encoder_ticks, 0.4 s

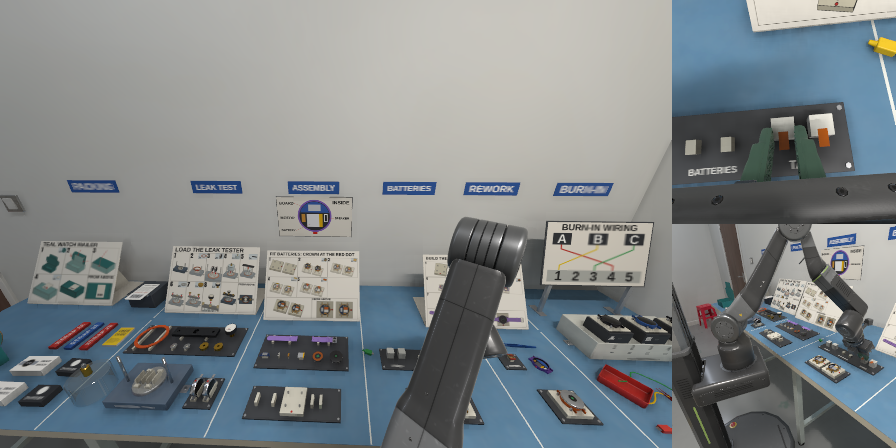R joints 24 48 88 52 25 97, 585 -192 45, 53 14 -84, 26 -97 0, 20. Torso joints 460. Base. Camera -79 26 742, 89 28 -35, 30 -96 0
2318,2596,3054,2639,2338,3153,20,460,0,0,2048

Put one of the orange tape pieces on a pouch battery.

2318,2596,3053,2636,2339,3157,6,460,0,0,2048
